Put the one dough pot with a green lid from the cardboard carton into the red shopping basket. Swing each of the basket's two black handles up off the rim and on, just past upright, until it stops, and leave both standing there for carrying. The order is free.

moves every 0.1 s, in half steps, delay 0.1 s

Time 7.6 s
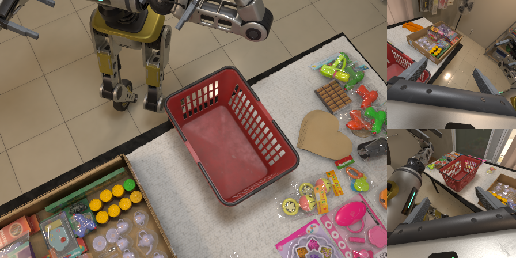C570 R400688398587545481484490402110e321728415 L479678395444549434420487558110e550707412

hold
L503504488
L507512467502502498496
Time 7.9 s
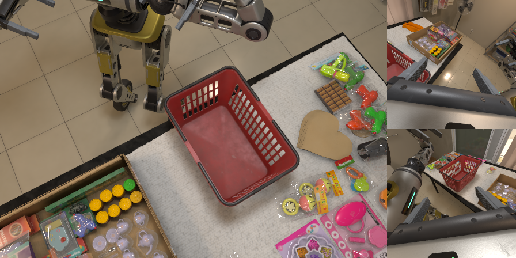C570 R400688398587545481484490402110e321728415 L479678394444549434420487558110e550708411

L513522439501504494500
L518530414501506494497
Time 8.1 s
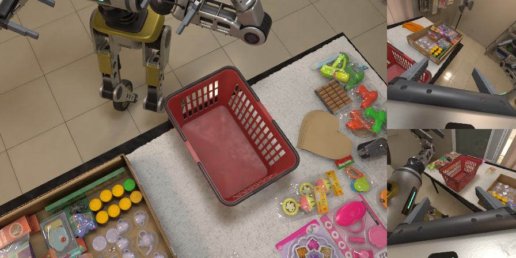C570 R400688398587545481484490402110e321728415 L481680388444551435420488559106e549712408

L521534404503508492500
L521536400503506492496
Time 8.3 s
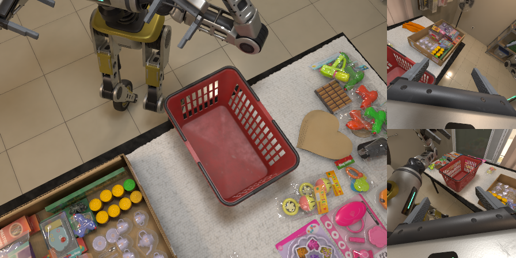C570 R400688398587545481484490402110e321728415 L483684377443553438422489562103e546719404

L521536398501506492500
L521536398501506492496
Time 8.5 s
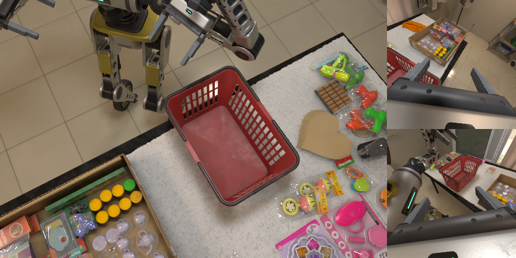C570 R400688398587545481484490402110e321728415 L485688367443556440423491564099e544724402

L517540398503508490500
L511544401503510488495
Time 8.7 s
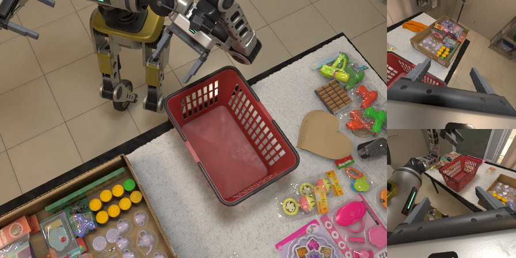C570 R400688398587545481484490402110e321728415 L487692356443559442425493566095e543726402

L500550406505512486500
L490556409504514482494
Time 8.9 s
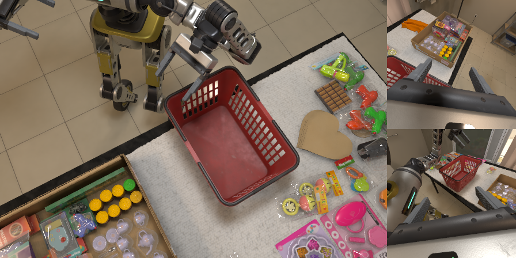C570 R400688398587545481484490402110e321728415 L488696348443561445427494569090e543726402

L481562417504516480500e501468488
L474564430506518479500e480492462
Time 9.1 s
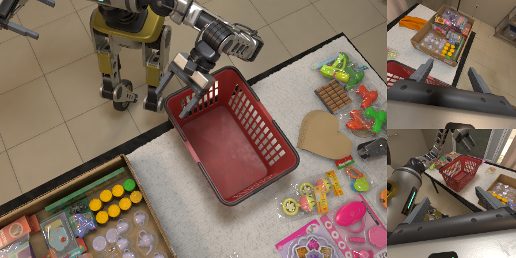C570 R400688398587545481484490402110e321728415 L485704337445568451432499574084e544721401

L463566441508520479494e463504441
L453570448508522475500
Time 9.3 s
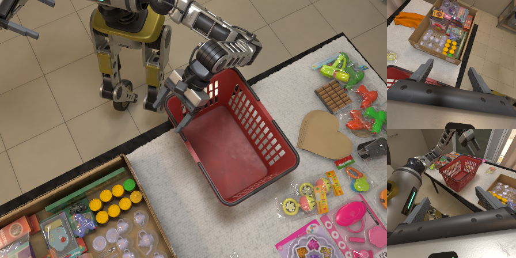C570 R400688398587545481484490402110e321728415 L482711330447574458438501579078e541721395

L444572457508524473494
L439572465508524473500
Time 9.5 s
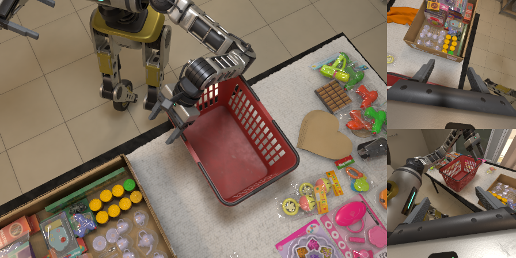C570 R400688398587545481484490402110e321728415 L478717326450579463444504583072e538722391

L437572472508524473494
L438570478510524473500
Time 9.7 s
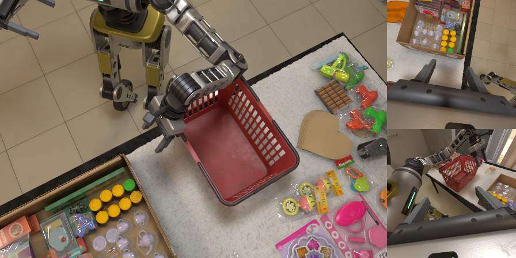C570 R400688398587545481484490402110e321728415 L469727322457586472455506589066e528725382

L436570478510524473494
L436570478510524473500e438498457
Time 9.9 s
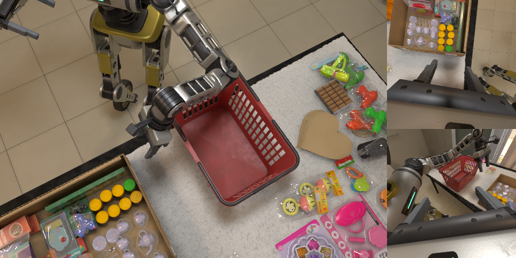C570 R400688398587545481484490402110e321728415 L464733320462590478461507592060e524726379

L440574475508524473495e438494461
L445578473508524473500e432498464
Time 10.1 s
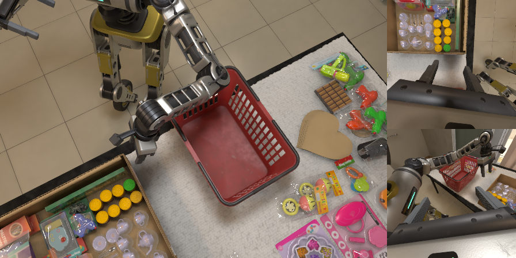C570 R400688398587545481484490402110e321728415 L457740318469594484471507595055e517726374

L449582468508524473497
L455586464508522473500
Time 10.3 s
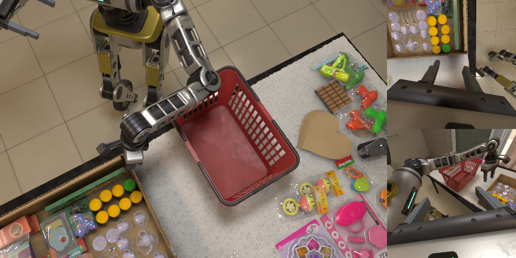C570 R400688398587545481484490402110e321728415 L451749315478597490480506598052e510725370

L462590461508522475500
L470592457508520477500
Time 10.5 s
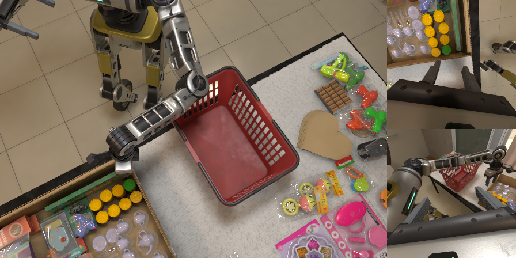C570 R400688398587545481484490402110e321728415 L447759311487599494489504599052e501726367

L480584458506516481500
L489562469503512488500
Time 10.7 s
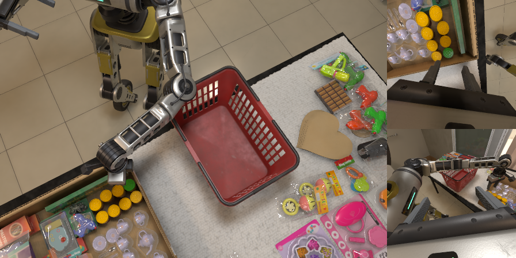C570 R400688398587545481484490402110e321728415 L444770305497600499498501600052e487725364

L496538480501506494500
L499520488500504496500
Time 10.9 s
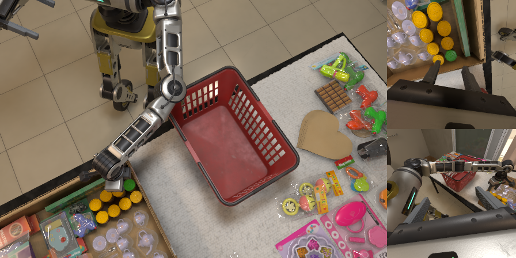C570 R400688398587545481484490402110e321728415 L443774303499600500501500600052e484725363

L497510494
L500504498
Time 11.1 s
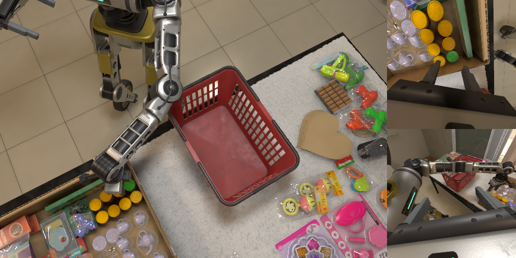C570 R400688398587545481484490402110e321728415 L443776302501600500502500600052e481725363

hold
L500502500
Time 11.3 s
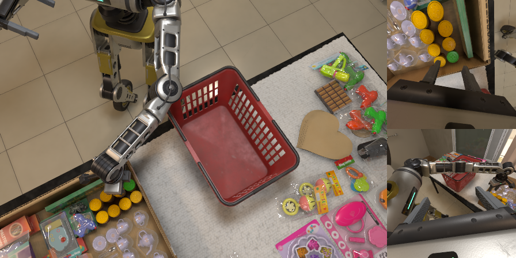C570 R400688398587545481484490402110e321728415 L443776302501600500502500600052e481725363

hold
hold
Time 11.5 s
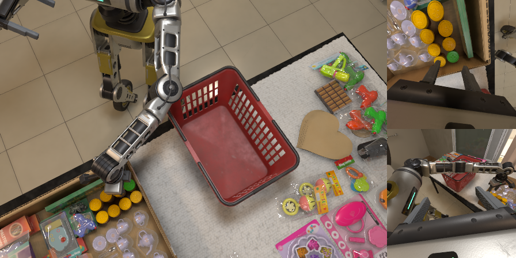C570 R400688398587545481484490402110e321728415 L443776302501600500502500600052e481725363

hold
L496518504
L493538507502500500500
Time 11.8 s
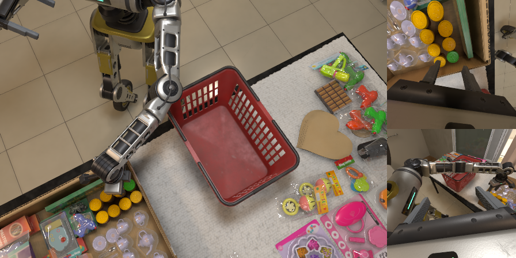C570 R400688398587545481484490402110e321728415 L443776302500600500502500600052e481726363

L495554507
L498558504
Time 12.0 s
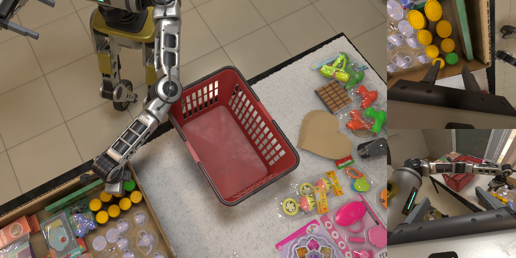C570 R400688398587545481484490402110e321728415 L442780303501600501502499600052e481727364

L502556502
L502548500
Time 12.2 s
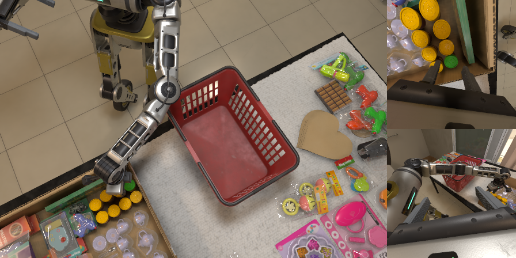C570 R400688398587545481484490402110e321728415 L442786303501600501502499600052e480729364

L504540500
L504536500
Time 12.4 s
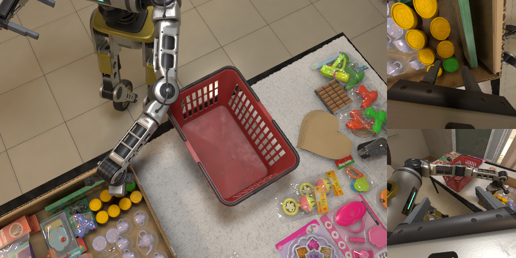C570 R400688398587545481484490402110e321728415 L442792304501600501502499600052e479731365

L504532500
L502524500
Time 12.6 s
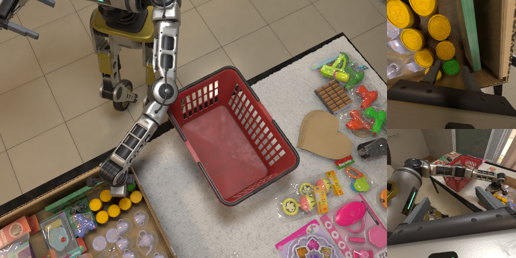C570 R400688398587545481484490402110e321728415 L443796303501600501502499600052e478732365

L500514500
hold
